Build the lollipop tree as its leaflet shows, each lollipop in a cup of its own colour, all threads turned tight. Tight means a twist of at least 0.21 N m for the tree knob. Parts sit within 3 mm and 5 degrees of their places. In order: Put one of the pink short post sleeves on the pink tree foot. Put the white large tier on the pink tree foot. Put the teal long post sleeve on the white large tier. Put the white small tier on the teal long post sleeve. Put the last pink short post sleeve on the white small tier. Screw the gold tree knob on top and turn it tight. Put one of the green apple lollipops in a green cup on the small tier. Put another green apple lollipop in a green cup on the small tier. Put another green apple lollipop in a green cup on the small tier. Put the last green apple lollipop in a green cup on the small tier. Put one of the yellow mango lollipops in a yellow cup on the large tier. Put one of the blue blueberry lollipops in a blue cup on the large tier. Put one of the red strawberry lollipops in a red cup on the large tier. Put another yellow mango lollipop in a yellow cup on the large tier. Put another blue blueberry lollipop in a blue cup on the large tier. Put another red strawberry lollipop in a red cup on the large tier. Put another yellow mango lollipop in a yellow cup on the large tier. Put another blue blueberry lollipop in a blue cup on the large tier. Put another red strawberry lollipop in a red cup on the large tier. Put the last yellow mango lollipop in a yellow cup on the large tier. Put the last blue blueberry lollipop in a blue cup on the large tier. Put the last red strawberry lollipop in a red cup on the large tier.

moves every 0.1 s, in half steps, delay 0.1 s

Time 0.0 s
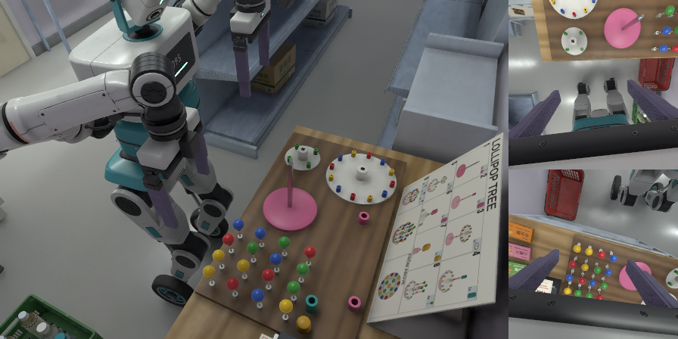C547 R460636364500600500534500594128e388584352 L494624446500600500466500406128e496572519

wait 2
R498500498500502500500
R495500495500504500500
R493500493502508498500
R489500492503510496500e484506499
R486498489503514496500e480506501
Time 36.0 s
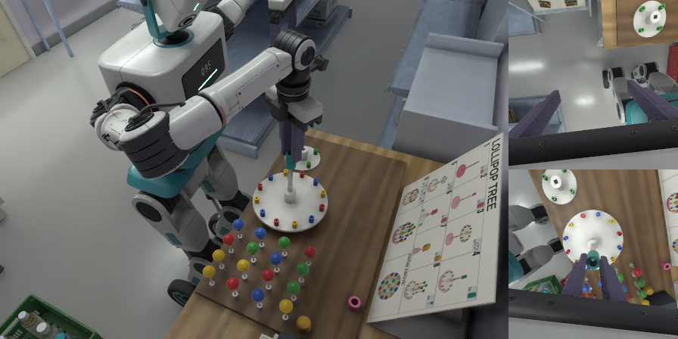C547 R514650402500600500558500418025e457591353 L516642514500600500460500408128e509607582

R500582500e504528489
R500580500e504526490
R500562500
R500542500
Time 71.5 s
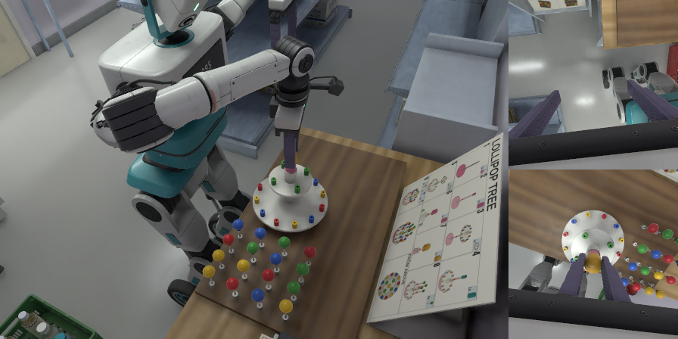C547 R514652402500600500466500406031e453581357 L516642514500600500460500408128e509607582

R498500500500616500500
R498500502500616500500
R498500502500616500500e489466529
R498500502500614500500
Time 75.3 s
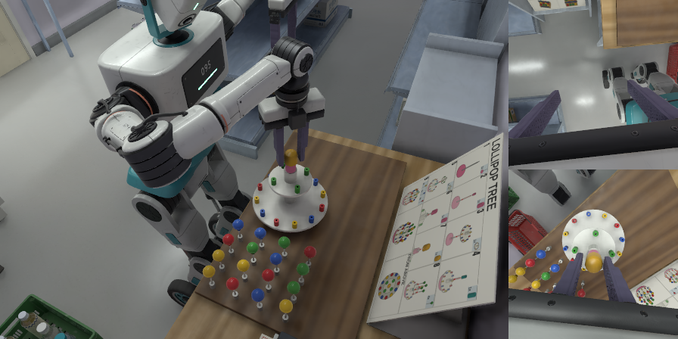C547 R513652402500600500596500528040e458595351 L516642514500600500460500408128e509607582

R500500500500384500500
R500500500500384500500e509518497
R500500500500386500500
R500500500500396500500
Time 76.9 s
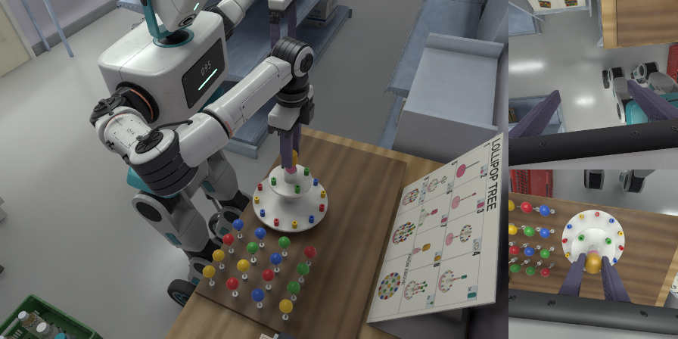C547 R513652402500600500555500583030e459598351 L516642514500600500460500408128e509607582

R500500498500616500500
R500500498500616500500e491478505
R498500498500616500500
R498500498500616500500
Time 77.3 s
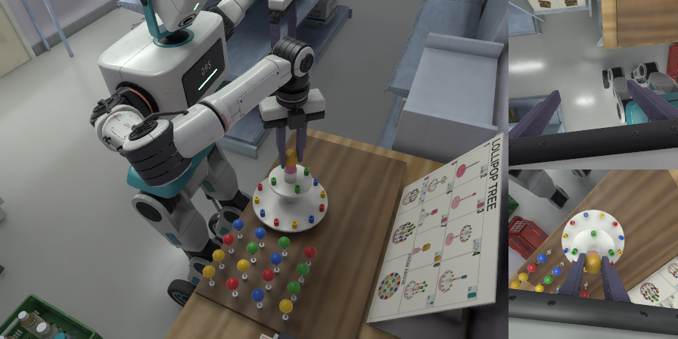C547 R514652402500600500600500509030e458593352 L516642514500600500460500408128e509607582

R498500498500616500500e488474508
R498500498500616500500
R496500497500616502500
R496500497500616502500e488474510
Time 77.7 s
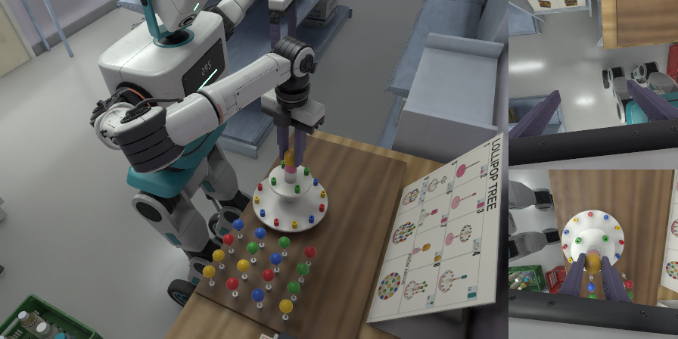C547 R514652402500600500577500437030e456588354 L516643514500600500460500408128e509607582

R496500497500616500500
R496500499500616500500
R496500499500616502500e489472514
R496500499502616502500
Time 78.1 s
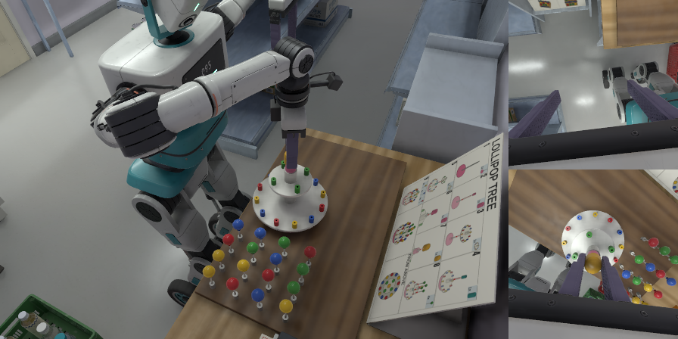C547 R514652402500600500499500400030e454583356 L516642514500600500460500408128e509607582

R496500499500616500500
R496500501500616500500e488468520
R496500501500616500500
R498500502500616500500
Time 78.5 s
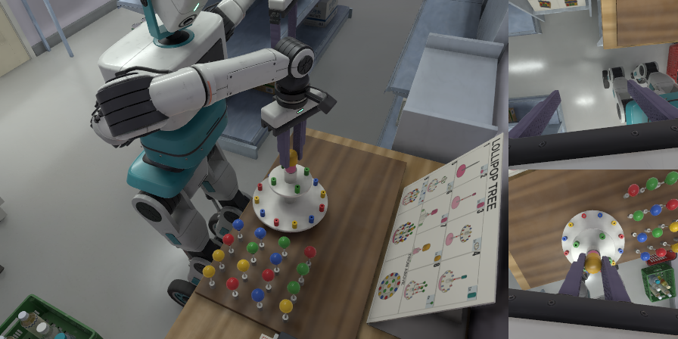C547 R514653401500600500415500448030e451576360 L516642514500600500460500408128e509607582

R498500502500614500500e489468529
R498500502500604500500
R498500502500586500500
R500500502500550500500
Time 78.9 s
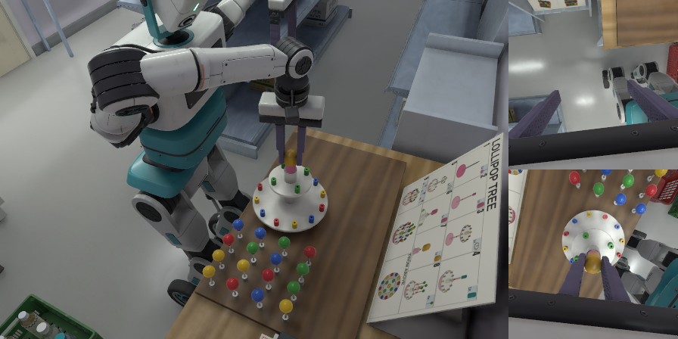C547 R513653401500600500405500530030e449569366 L516642514500600500460500408128e509607582

hold
hold
R500500502500500500510
R500500502500500500509
hold
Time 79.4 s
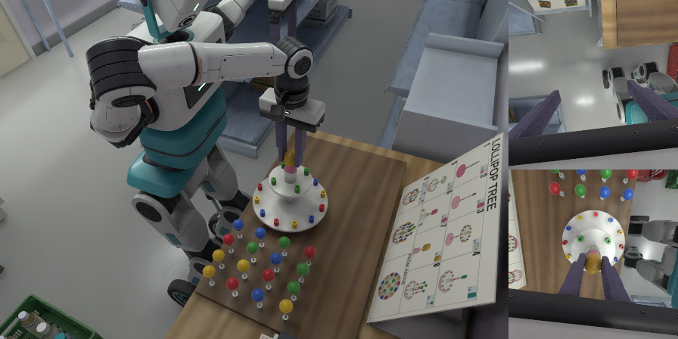C547 R513653402500600500414500551030e448568368 L516642514500600500460500408128e509607582

hold
hold
hold
R500500498500494500500
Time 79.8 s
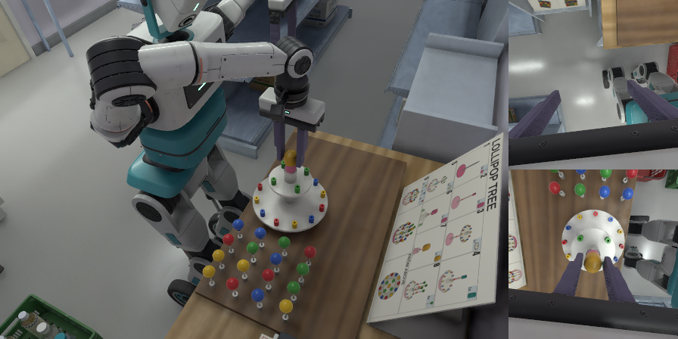C547 R513653402500600500414500551039e449568368 L516642514500600500460500408128e509607582

R500500498500462500500
R500500500500428500500
R500500500500404500500
R500500500500390500500e510526475
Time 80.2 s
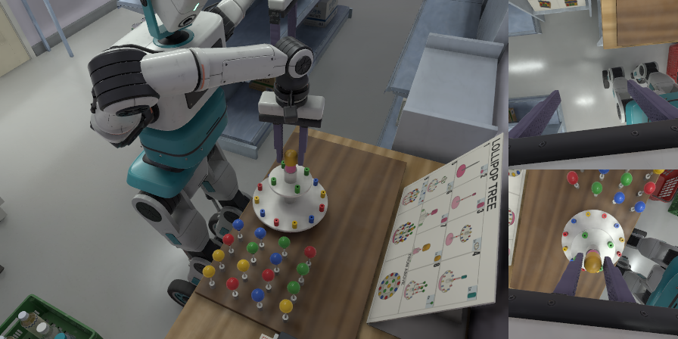C547 R513653402500600500401500514039e449570365 L516642514500600500460500408128e509607582

R500500500500384500500
R500500500500384500500
R500502498500384500500
R500500498500384500500e509526483
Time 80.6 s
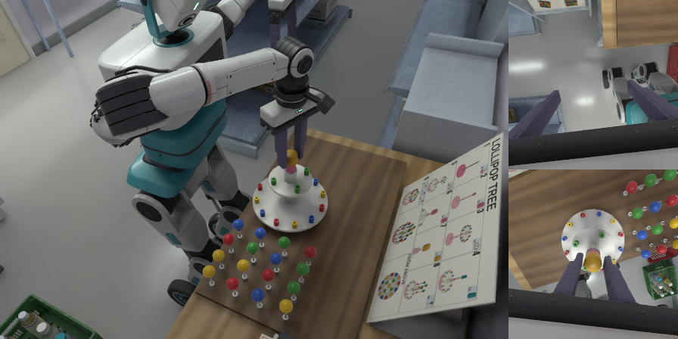C547 R513652402500600500419500441039e452577359 L516642514500600500460500408128e509607582

R500500500500386500500
R500500502500386500500
R500502500500384500500
R500500500500384500500e506524489
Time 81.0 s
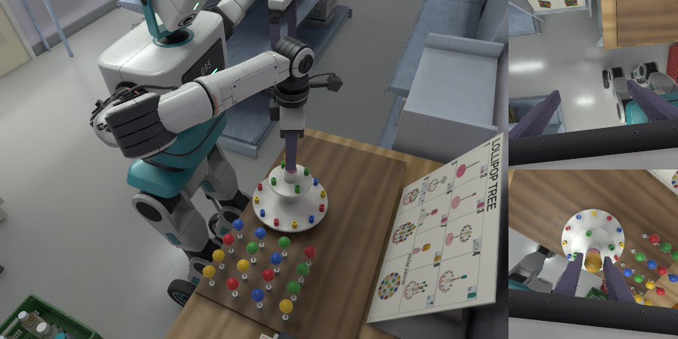C547 R513653402500600500506500400039e454583356 L516642514500600500460500408128e509607582

R500500500502384500500
R500500500500384500500
R500500500500384500500e507518493
R500500500500386500500
